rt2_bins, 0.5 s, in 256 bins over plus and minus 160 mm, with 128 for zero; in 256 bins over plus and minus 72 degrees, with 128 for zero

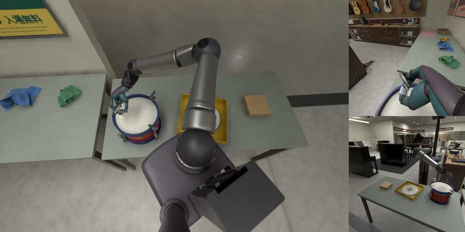R 473 148 308, -56 26 -79, 45 89 -2, 30, tips 15 23 125, 23 69 125, 6 68 125, -10 43 56, -22 42 51. Base. Head -33 64. Camera -4 119 1020, 37 -24 -90, -54 -84 0

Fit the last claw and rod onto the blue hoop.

0 111 181 113 128 128 181 213 128 128 128 128 128 128 128 128 128 128 128 128 128 128 128 128 128 128 128 128
